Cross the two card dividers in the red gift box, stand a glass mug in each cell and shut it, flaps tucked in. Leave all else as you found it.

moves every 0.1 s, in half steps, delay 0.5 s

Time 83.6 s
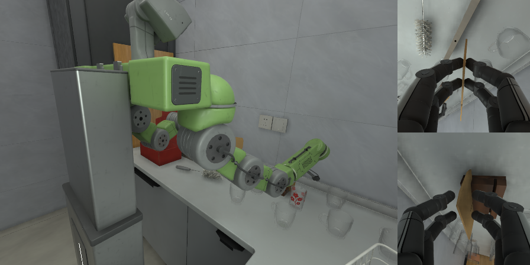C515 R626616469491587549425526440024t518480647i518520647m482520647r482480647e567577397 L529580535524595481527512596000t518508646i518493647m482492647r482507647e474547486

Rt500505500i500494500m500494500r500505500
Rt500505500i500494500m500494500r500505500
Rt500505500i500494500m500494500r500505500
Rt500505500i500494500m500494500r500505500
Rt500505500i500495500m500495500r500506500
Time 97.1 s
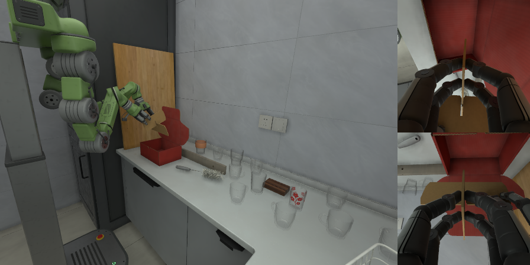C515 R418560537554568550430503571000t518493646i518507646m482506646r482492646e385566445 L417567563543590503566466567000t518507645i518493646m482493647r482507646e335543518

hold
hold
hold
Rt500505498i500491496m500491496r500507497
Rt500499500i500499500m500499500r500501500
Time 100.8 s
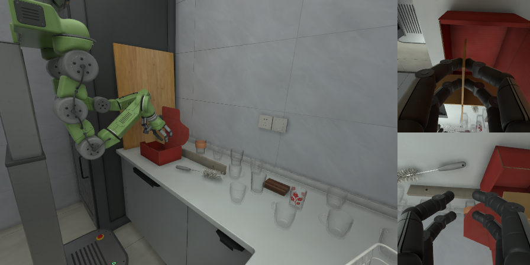C515 R457577505535584541420504560026t518479646i518521647m482521647r482480646e387567435 L412583573518596477569504572000t518507645i518493646m482493647r482507646e346535534

R602532432485492510500e591472504
R602530432485492510500e594466501 Lt500491496i500516493
R595528437486492508500e589464498
R585524444486494505500
R565520456488496504500
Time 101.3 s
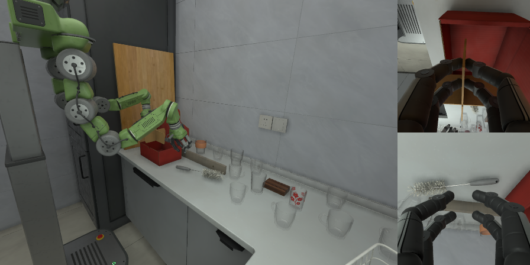C515 R485586486523592532415503552026t518479646i518521647m482521647r482480646e406564441 L412583573518596478569504572000t518507645i518493646m482493647r482507646e346535533

R547512469492498503500
R526506484494498502500
R508500494
hold
hold
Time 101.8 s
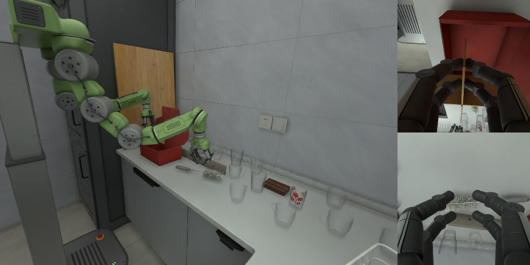C515 R509595470512596524411500545026t518479646i518521647m482521647r482480646e431555441 L412583573518596478569503572000t518508646i518494647m482493647r482507646e346535533

hold
hold
R498498501
R498498504
hold
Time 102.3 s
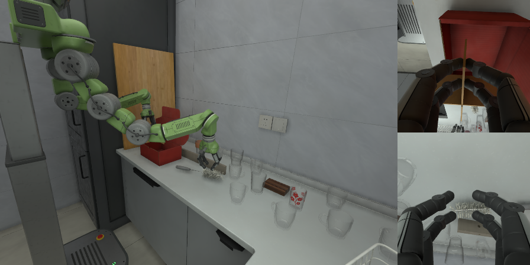C515 R519597464508598519409499542026t518479646i518521647m482521647r482480646e438550441 L412583573518596478569504572000t518508646i518494647m482493647r482507646e346535533

hold
hold
Re498488501 L509510513
L523522525
L529532531
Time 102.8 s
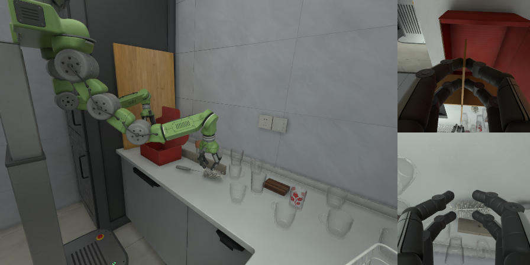C515 R519597464509598519410500543026t518479646i518521647m482521647r482480646e438550441 L412583573518596478569504572000t518508646i518494647m482493647r482507646e346535533

R497500500 L527540527
L516540518
L505540507
L498548501
L497558500
L497566500
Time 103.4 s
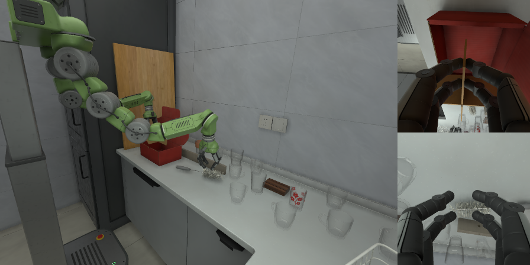C515 R519598464508598519410500543026t518479646i518521647m482521647r482480646e438549441 L417587577518596477570504572000t518508646i518494647m482493647r482507646e350535537

L497568500
L497558500
L497544500
L497530500
L497522500t500493497i500512495m500513494r500488495
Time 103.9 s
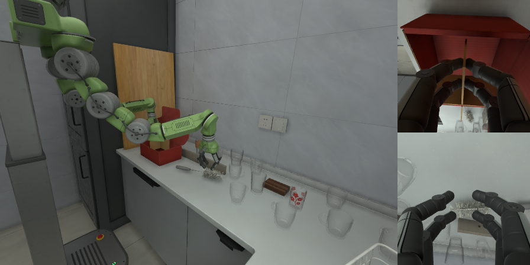C515 R519597464509598519410500543026t518479646i518521647m482521647r482480646e438549441 L419601579518596477570504572000t518508646i518494647m482493647r482507646e353538540

L497512500t500497499i500504498m500505498r500496498
Lt500501500i500499500m500499500r500501500
Lt500501500i500499500r500501500
Lt500502500i500498500m500498500r500501500
Lt500502500i500498500m500498500r500502500
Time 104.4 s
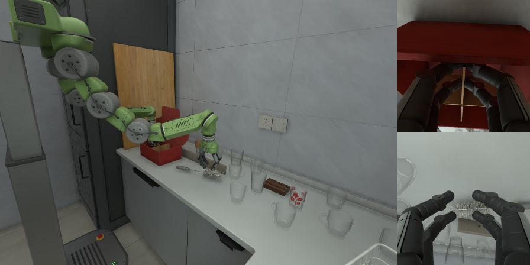C515 R519598464509598519410500543026t518479646i518521647m482521647r482480646e438549441 L419615580518596477570504572000t518508646i518494647m482493647r482507646e353542540

Lt500506500i500493500m500493500r500507500
Li500493500
hold
hold
hold
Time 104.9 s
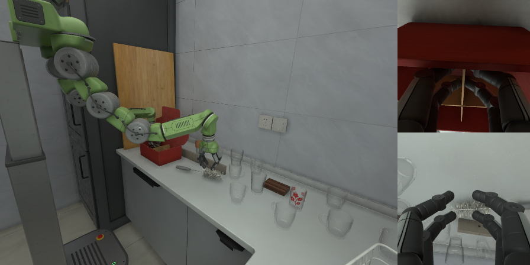C515 R519597464509598519410500543026t518479646i518521647m482521647r482480646e438549441 L419617580518596478569504572002t518510646i518492647m482491647r482509647e353542540

hold
L496478498
L496454498
L495434496
L496426491498494501500t500503501i500497500m500497500r500503500
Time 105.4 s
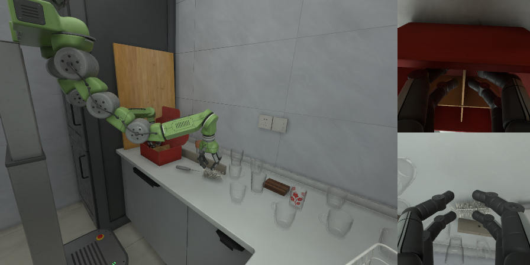C515 R519597464509598519410500543026t518479646i518521647m482521647r482480646e438549441 L419617579518596478569504572015t518515646i518485647m482484647r482515647e353542540

L503438476501474504500t500505501i500495500m500495500r500505500
L511456460501452509500t500505500
L517474448503438510500
L521486441503430510500
L523492439501426509500
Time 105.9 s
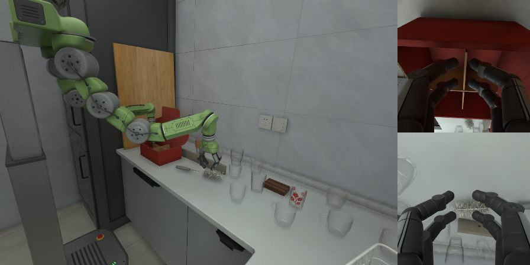C515 R519597464508598519410500543026t518479646i518521647m482521647r482480646e438549441 L419606579518596478569503572015t518516646i518484647m482484647r482516647e352541539

L523492439503426508500
L523492439503426505500
L521492441502424503500
L521492441503424500500
L520492442503428498500
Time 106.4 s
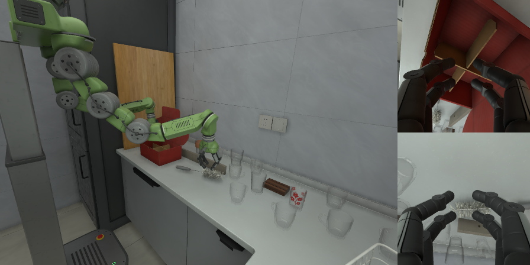C515 R519597464508598519410500543026t518479646i518521647m482521647r482480646e438549441 L424598567519598491523505597026t518521646i518479647m482479647r482520647e349541529

L519494447503436498500
L516494457503444498500
L512494469503458498500
L507496478502472499500
L502498489499486498500
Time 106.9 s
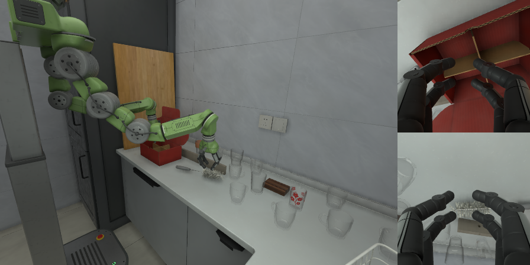C515 R519597464509598519410500543026t518479646i518521647m482521647r482480646e438549441 L431596551516598507455501589026t518521646i518479647m482479647r482521647e349540518

L498498497499496498500
hold
L497498500500500500500
hold
hold
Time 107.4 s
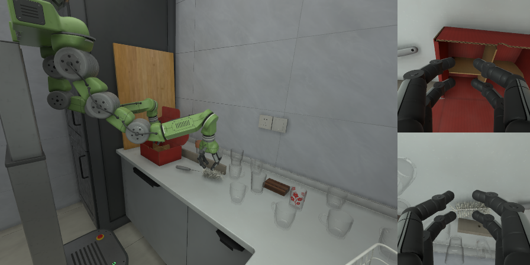C515 R519598464509598519410500543026t518479646i518521647m482521647r482480646e438549441 L435595542513598516423500564026t518521646i518479647m482479647r482521647e351538512

B501497500
B502491500
B503485500
B505480500
L502500496 B507474500
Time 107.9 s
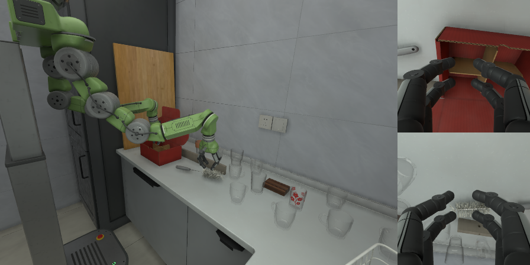C515 R519597464509598519410500543026t518479646i518521647m482521647r482480646e438549441 L435595542513598516423500563026t518521646i518479647m482479647r482521647e351538512

B508468500
B509463500
B510459500
B511455500
B512451500
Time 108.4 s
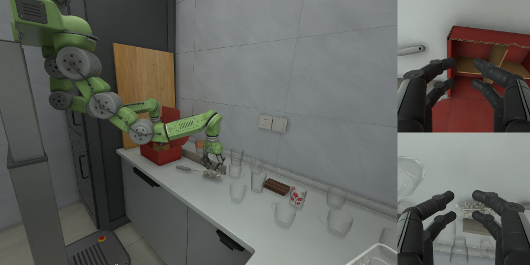C515 R525597461509598518410500543026t518479646i518521647m482521647r482480646e443549438 L440595538513598516423500563026t518521646i518479647m482479647r482521647e356538509

B512448500
B513445500
B514444500
B515442500
B514441500
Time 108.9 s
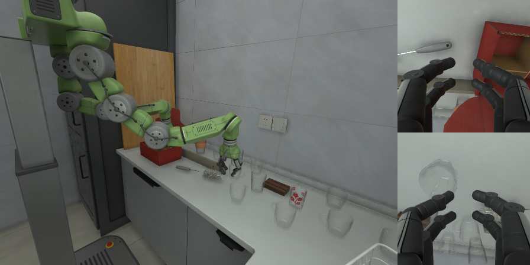C515 R544597449509598518410500543026t518479646i518521647m482521647r482480646e461549427 L460595526513598516423500563026t518521646i518479647m482479647r482521647e375538498

B514440500
B515440500
B515442500
B514443500
B513445501
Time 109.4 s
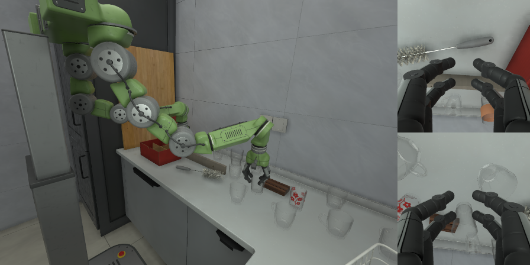C515 R572597433509598519410500543026t518479646i518521647m482521647r482480646e488549411 L488595510513598516423500563026t518521646i518479647m482479647r482521647e401538482

B512448501
B512451500
B511455500
B510459500
B509464500
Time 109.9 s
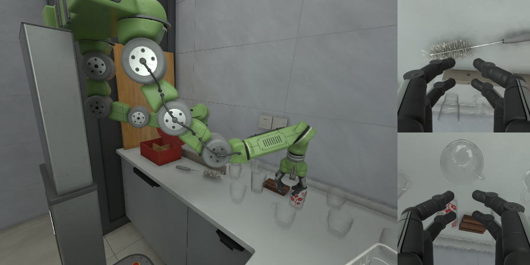C515 R598598417508598519410500543026t518479646i518521647m482521647r482480646e516549394 L513595495513598516423500563026t518521646i518479647m482479647r482521647e430538465

B508469500
B506474500
B505479500
B504485500
B502491500
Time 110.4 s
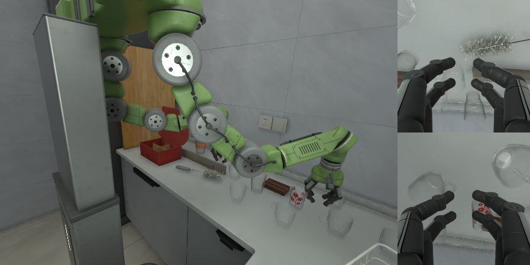C515 R622598402508598519409500543026t518479646i518521647m482521647r482480646e539549381 L538595480513598516423500563026t518521646i518479647m482479647r482521647e453538451

hold
hold
R494498502
R500512510500496500500
R504528517500492500500
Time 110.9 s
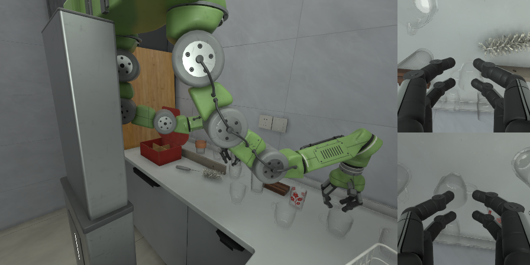C515 R632598397508598519409500542026t518479646i518521647m482521647r482480646e551549374 L548595474513598516423500563026t518521646i518479647m482479647r482521647e464538445

R506538515500492500500
R503542515500494497500
R499540513
R497538510
R500532507500500500500
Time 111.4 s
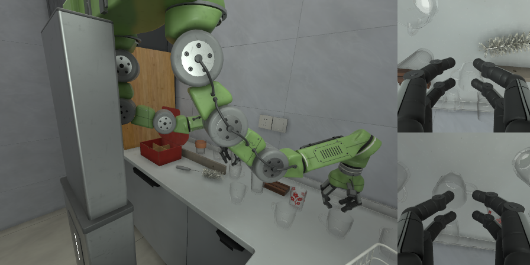C515 R633598397508598519409500541026t518479646i518521647m482521647r482480646e552549374 L548595474513598516423500563026t518521646i518479647m482479647r482521647e465538444

R499528506
R498518504
hold
hold
Rt500502500i500497500m500497500r500502500
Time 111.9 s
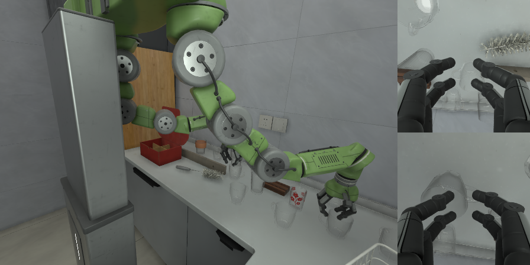C515 R634610401508598519407500537026t518479646i518521647m482521647r482480646e553549375 L549595474513598516423500563026t518521646i518479647m482479647r482521647e465538444

Rt500504500i500495500m500495500r500504500
Rt500504500i500495500m500495500
Rt500504500i500495500m500495500r500504500
Rt500504500i500495500m500495500r500504500
Rt500504500i500495500m500495500r500504500
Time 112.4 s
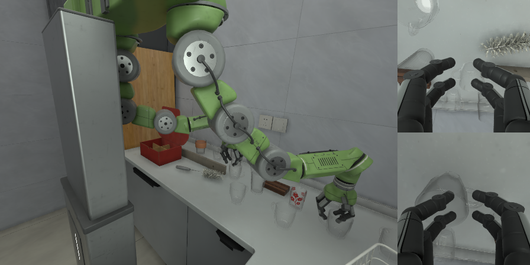C515 R635614402508598519407500537025t518479646i518521647m482521647r482480646e554548375 L549595474513598516423500563026t518521646i518479647m482479647r482521647e465538444

Rt500504500i500495500m500495500r500504500
Rt500504500i500495500m500494500r500504500
Rt500504500i500495500m500494500r500504500
Rt500504500i500500499m500494500r500499500
R497498500t500504499i500493497m500493497r500506498
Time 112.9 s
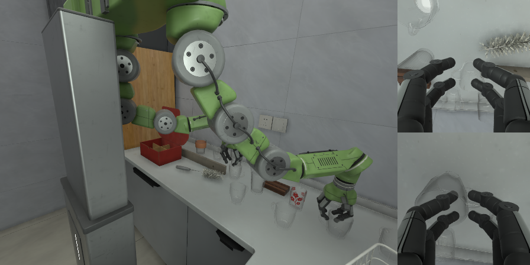C515 R635614402508598519407500537012t518485646i518513647m482514647r482485646e554548375 L549595474513598516423500563026t518521646i518479647m482479647r482521647e465538444

Rt500514493i500478488m500479488r500522489
Rt500518489i500471483m500473482r500530483
Rt500518490i500473485m500474484r500528485
hold
Ri500475486r500526486
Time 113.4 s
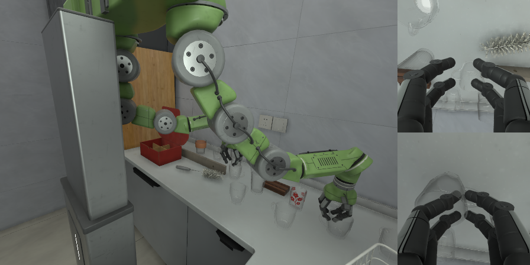C515 R634614402508598519407500537003t518490647i518509647m482508647r482488647e554548375 L549595474513598516423500563026t518521646i518479647m482479647r482521647e465538444

hold
hold
hold
hold
R499498498
